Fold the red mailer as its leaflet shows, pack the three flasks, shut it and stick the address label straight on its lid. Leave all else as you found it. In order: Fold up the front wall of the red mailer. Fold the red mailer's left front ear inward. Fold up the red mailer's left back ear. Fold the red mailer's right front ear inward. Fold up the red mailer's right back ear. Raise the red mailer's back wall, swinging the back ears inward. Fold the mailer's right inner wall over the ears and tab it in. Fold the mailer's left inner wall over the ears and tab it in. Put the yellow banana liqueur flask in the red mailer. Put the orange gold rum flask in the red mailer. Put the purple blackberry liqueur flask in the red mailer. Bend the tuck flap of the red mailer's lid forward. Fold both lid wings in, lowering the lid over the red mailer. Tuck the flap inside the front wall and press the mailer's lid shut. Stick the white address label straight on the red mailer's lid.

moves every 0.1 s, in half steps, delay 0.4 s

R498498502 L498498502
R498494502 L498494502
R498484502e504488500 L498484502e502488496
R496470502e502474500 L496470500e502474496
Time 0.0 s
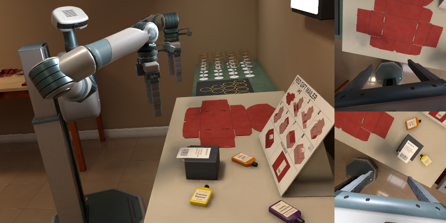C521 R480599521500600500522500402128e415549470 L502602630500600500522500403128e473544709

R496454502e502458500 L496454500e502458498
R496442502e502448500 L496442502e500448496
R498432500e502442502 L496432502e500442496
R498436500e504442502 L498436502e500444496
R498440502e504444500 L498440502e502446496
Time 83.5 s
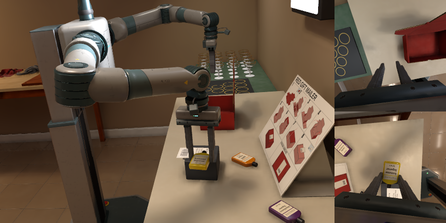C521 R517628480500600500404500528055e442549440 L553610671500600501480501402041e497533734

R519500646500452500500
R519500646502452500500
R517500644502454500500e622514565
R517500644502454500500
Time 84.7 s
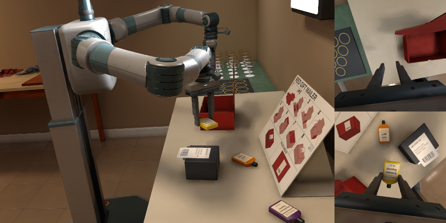C521 R527628550499600499414499448055e498557471 L553610671500600501480501402041e496533734

R541502637500452500500
R549502633500452498500
R557504631502454498500e553502629
R563502629502454498500e545500629
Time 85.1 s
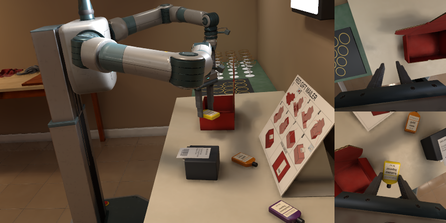C521 R532629574499600499432499427055e513558491 L553610672500600501480501402041e496533734

R565504627502454498500e539496633
R567504624502452498500
R565504619502456498500
R546502583502468498500
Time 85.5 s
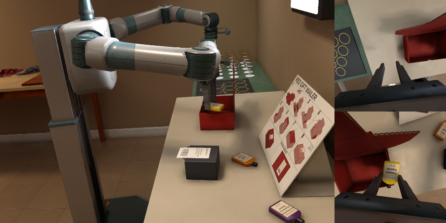C521 R541630596499600499454499411055e523559513 L553610672500600501480501402041e496533734

R525500543
R508498512
hold
hold
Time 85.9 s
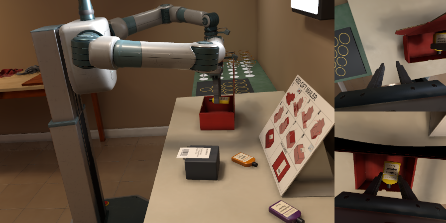C521 R551631615499600499477499403055e528558534 L554610672500600500480500402041e496533734

hold
hold
hold
hold
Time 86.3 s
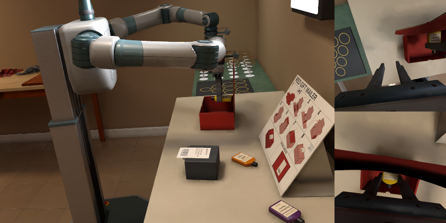C521 R553631617500600500480500402055e528558536 L553610671500600501480501402041e496533734

R498498494
hold
R498498494
hold
hold
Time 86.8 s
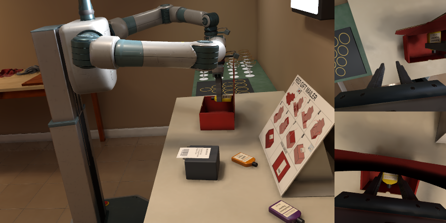C521 R553631617500600500480500402055e528558536 L553610672500600500480500402041e496533734

hold
R498538496
R500580496
R498612494
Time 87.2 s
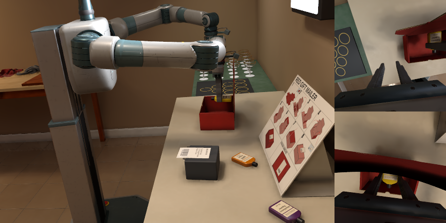C521 R553631616500600500480500402055e528558535 L553610672500600500480500402041e496533734

R500616496e488564510
R500596496
R498568498
R498540498
R498520498
